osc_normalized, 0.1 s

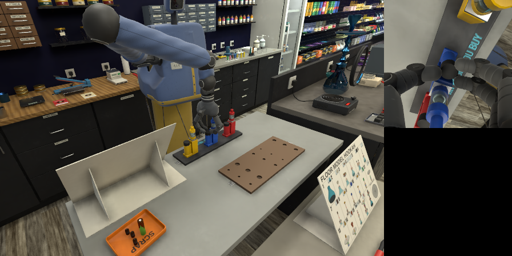R 553 -67 93, -1 0 -100, -85 -52 0, 19, tips 0 -21 158, 15 19 160, -15 21 161. Base. Camera 1379 -538 640, -80 37 -48, 44 89 -5

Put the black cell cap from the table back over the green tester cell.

[0.000, 0.004, -0.007, 0.000, 0.000, 0.000, 0.95, 0.000, -0.020, 0.008, 0.000, 0.015, 0.004, 0.000, 0.028, 0.015, 0.000, 0.000, 0.000]
